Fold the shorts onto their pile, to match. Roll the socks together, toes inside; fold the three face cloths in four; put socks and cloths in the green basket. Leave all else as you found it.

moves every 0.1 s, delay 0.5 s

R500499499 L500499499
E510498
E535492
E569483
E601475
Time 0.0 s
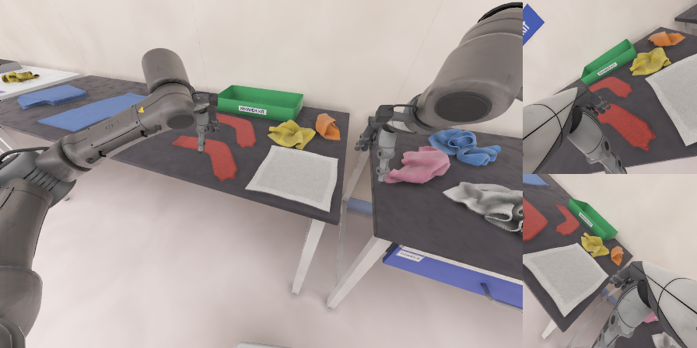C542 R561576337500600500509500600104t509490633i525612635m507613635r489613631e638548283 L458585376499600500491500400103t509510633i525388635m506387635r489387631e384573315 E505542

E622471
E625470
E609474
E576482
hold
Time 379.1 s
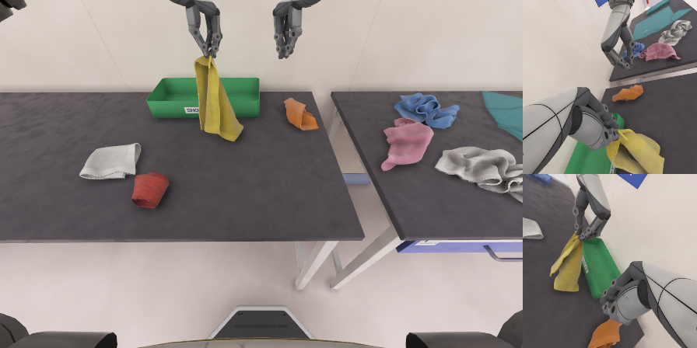C549 R514551398500600500433500574000t518547632i527557636m507554635r489555631e587496310 L462550398500600500421500438000t517458634i525444636m509443636r489449631e393517312 E500549

Lt506458476
Lt506458476
Lt506458476
Lt506458476
Lt506458476
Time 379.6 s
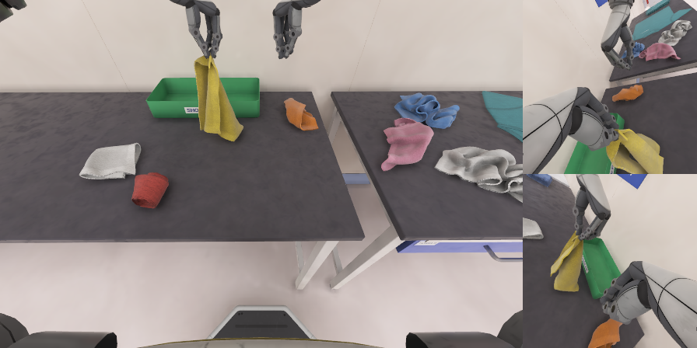C549 R514551398500600500433500574000t518547632i526557636m507554635r489555631e587496310 L462550398500600500421500438000t517458634i525444636m509443636r489449631e393517312 E500549

Lt506458476
Lt506458476
Lt506458476
Lt506458476
Lt506458476
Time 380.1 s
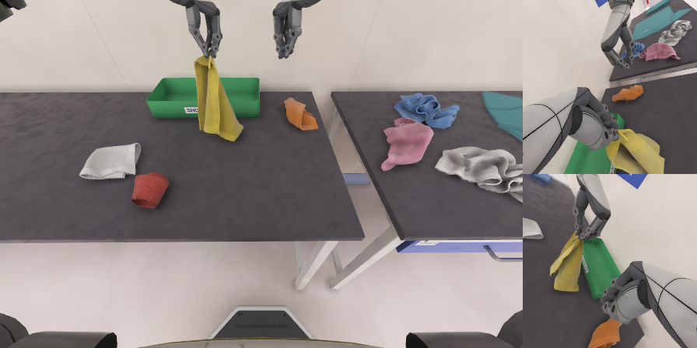C549 R514551398500600500433500574000t518547632i526557636m507554635r489555631e587496310 L462550398500600500421500438000t517458634i525444636m509443636r489449631e393517312 E500549

Lt506458476
Lt506458476
R500501497499501502500t500500501r500501500 Lt506458476
R498505493498504504500t499493501i500505500m500506500r500507501 Lt506458476
R496510488497507507500t497484501i502513501m500508499r500513500 Lt506458476
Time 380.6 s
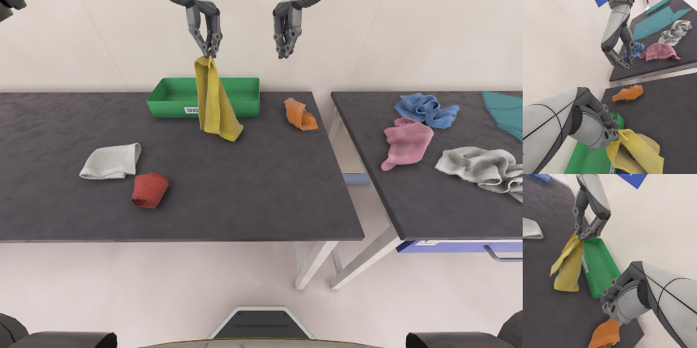C549 R514551398500600500433500574000t518547632i526557636m507554635r489555631e587496310 L462550398500600500421500438000t517458634i525444636m509443636r489449631e393517312 E500549

R493515483496511510500t497480500i501518501m500514500r500516500 Lt506458476
R492518481496513511500t498485500i499513500m500514500 Lt506458476
R491519480495513512500t499493500i498506499e503493493 Lt506458476
R491519481495513512500 Lt506458476
R490519482495513513500t500500501i499500500 Lt506458476
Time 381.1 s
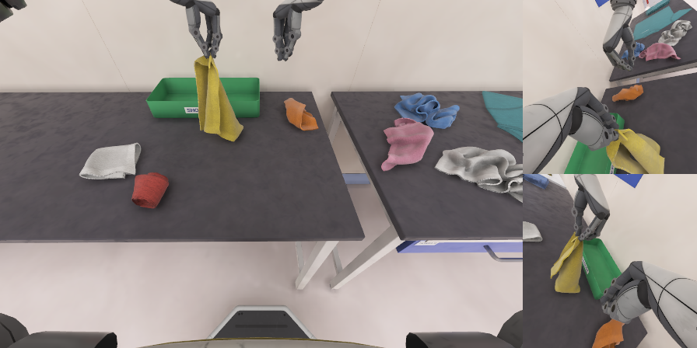C549 R514552396496600498436499577000t518544633i526559636m507557635r489559632e588496310 L462550398500600500421500438000t517458634i525444636m509443636r489449631e393517312 E500549

R490518484495514513500i500499500 Lt506458476
R491518486494514512500e493494499 Lt506458476
R489519485494513512500t500501500i500499499e508512507 Lt506458476
R489522486494513513500e525535515 Lt506458476
R489521489494513513500t500501500 Lt506458476
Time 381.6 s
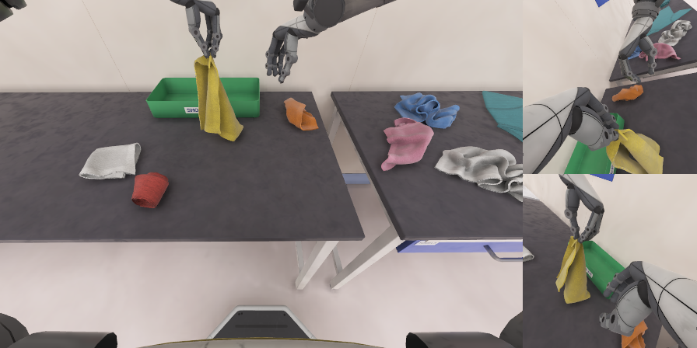C549 R508562387475597493455495589030t515527633i525574636m507572635r489573631e591492305 L462550398500600500421500438000t517458634i525444636m509443636r489449631e393517312 E500549

R489520493495514513500 Lt506458476
R488518495497513514500 Lt506458476
R488518496500513515500 Lt506458476
R489518496502513515500 Lt506458476
R489519497503513515500 Lt506458476
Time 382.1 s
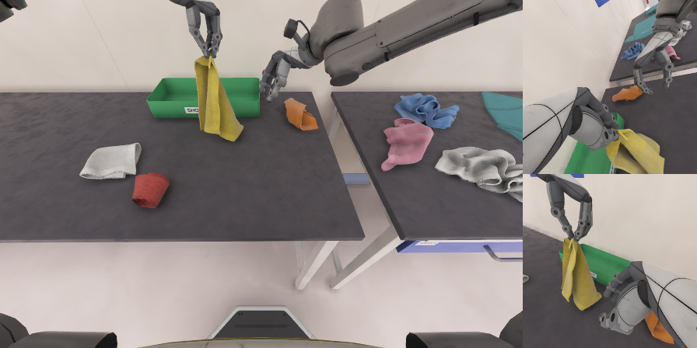C549 R502572380453588492479497598028t515528634i525573635m507572635r489573631e594493305 L462550398500600500421500438000t517458634i525444636m509443636r489449631e393517312 E500549

R489519497503512515500 Lt506458476
R488519497503512515500 Lt506458476
R486520497503512515500 Lt506458476
R485520497503513515500e491576506 Lt506458476
R485520497503513515500e486582502 Lt506458476
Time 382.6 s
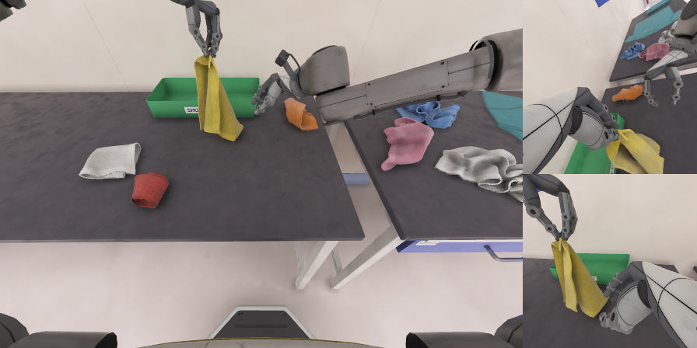C549 R495580378435576502500498600028t515528634i525573635m507572635r489573631e606523314 L462550398500600500421500438000t517458634i525444636m509443636r489449631e393517312 E500549

R484519497503513515500e480582498 Lt506458476
R481519498504513515500e472580494 Lt506458476
R479519498504513515500e464579490 Lt506458476
R476518500503511513500e460573486 Lt506458476
R474517504502508509500e457561486 Lt506458476
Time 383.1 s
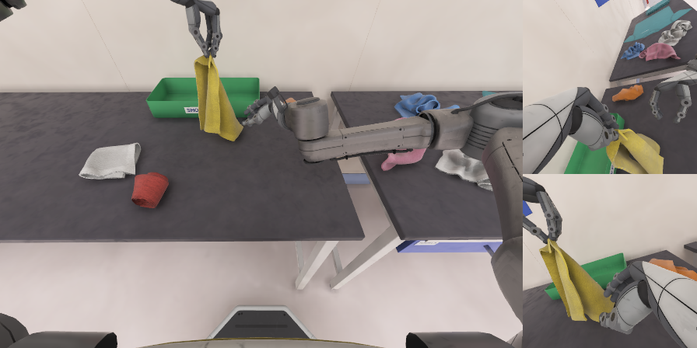C549 R488589378420557521522496597028t515528634i525573635m507572635r489573631e606556319 L462550398500600500421500438000t517458634i525444636m509443636r489449631e393517312 E500549

R474514509e458547488 Lt506458476
R477510511500502501500e464534491 Lt506458476
R483506509e473521494 Lt506458476
R491502504 Lt506458476
Lt506458476
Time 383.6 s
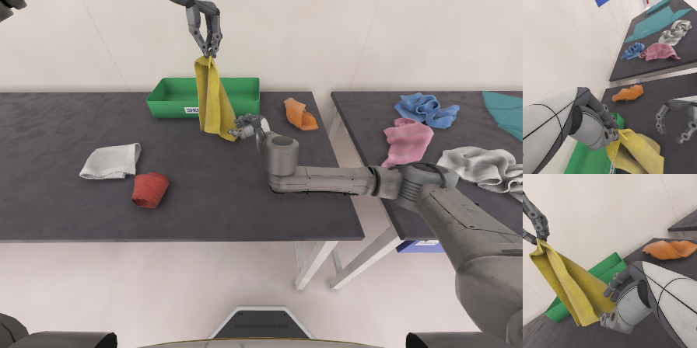C549 R476599378415533542544500590028t515528634i525573635m507572635r489573631e592595315 L462550398500600500421500438000t517458634i525444636m509443636r489449631e393517312 E500549

Lt506458476
Lt506458476
R500499500 Lt506458476
R495501503e490508496 Lt506458476
R489503506e480515492 Lt506458476
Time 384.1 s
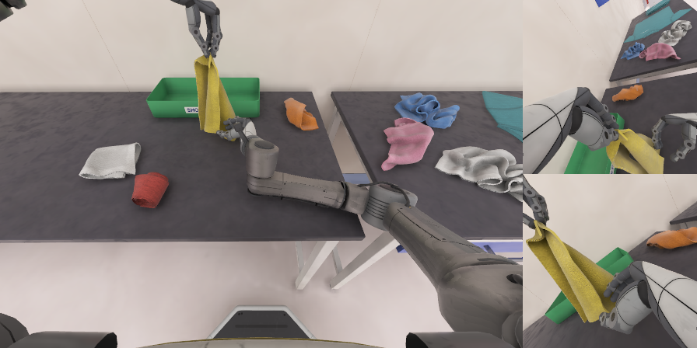C549 R467603382416531544546500589028t515528634i525573635m507572635r489573631e577610311 L463550398500600500421500438000t517458634i525444636m509443636r489449631e394517312 E500549

R485505507500500501500e474519490 Lt506458476
R499504497500500499500 L495501499t506458476
Lt506458476
R499502498499500500500 Lt506458476
Lt506458476
Lt506458476
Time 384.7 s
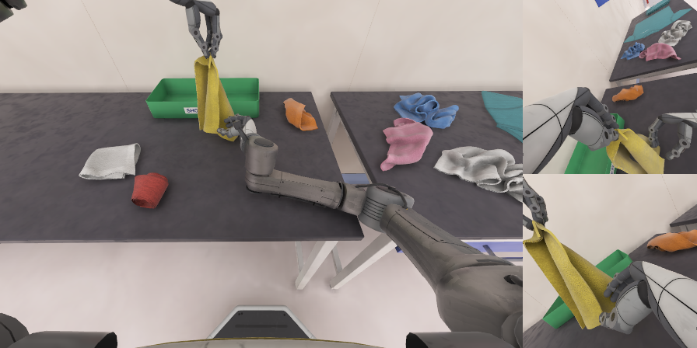C549 R466602385416531545547499588028t515528634i525573635m507572635r489573631e574611310 L462550398500600500421500438000t517458634i525444636m509443636r489449631e392517312 E500549

R498499499500500500500e500496503 Lt506458476
Re502492505 Lt506458476
Re504488507 Lt506458476
Lt506458476
Lt506458476
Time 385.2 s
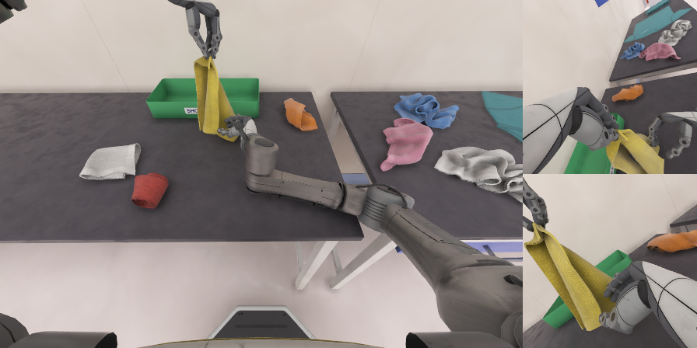C549 R468602385417531545547499588028t515528634i525573635m507572635r489573631e575611310 L462551398500600500421500438000t517458634i525444636m509443636r489449631e393517312 E500549

Lt506458476
Lt506458476
Lt506458476
Rt500502500i500498500m500498500r500497500 Lt506458476
Rt501504500i500496500m500496500r500495500 Lt506458476
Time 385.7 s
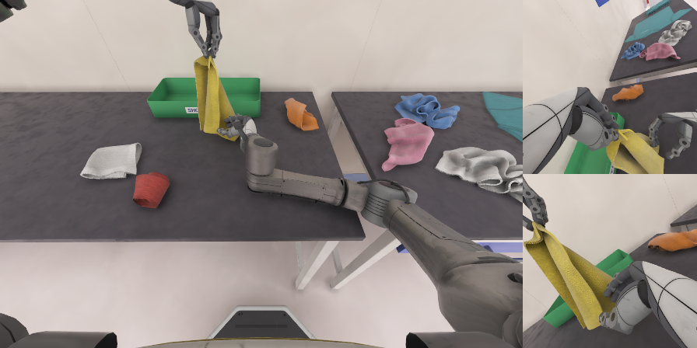C549 R468602385417531545548499588028t515528634i525573635m507572635r489573631e577608312 L462550398500600500421500438000t517458634i525444636m509443636r489449631e394517312 E500549

Rt501504500r500495500 Lt506458476
Rt501504500i500496500m500496500r500495500 Lt506458476
Rt501503500i500496500m500496500r500495500 Lt506458476
Rt501503500i500496500m500496500r500495500 Lt506458476
Rt501503500i500496500m500496500r500495500 Lt506458476
